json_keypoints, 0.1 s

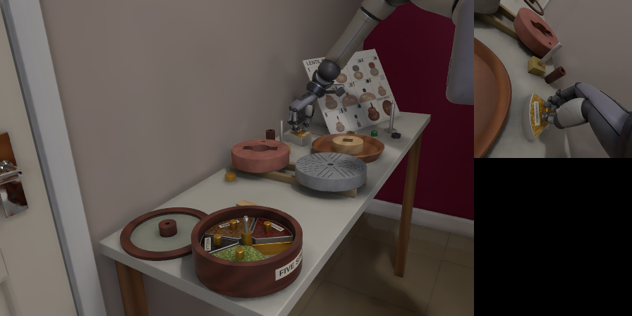R 549 -227 46, 0 0 -100, 67 74 0, 7, tips 12 30 105, 20 49 106, 5 50 106, -8 34 54. Base. Camera 33 863 418, 54 -76 -36, -83 -56 -5
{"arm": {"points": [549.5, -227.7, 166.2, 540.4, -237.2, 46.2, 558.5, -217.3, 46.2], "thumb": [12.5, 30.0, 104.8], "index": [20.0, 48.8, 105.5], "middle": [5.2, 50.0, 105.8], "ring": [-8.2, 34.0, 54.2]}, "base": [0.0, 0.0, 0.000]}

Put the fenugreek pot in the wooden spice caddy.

{"arm": {"points": [549.4, -227.9, 174.2, 542.6, -234.8, 54.2, 556.1, -220.0, 54.3], "thumb": [13.0, 37.1, 103.0], "index": [19.4, 47.2, 104.8], "middle": [5.1, 46.5, 104.4], "ring": [-8.2, 34.0, 51.8]}, "base": [0.0, 0.2, 0.000]}
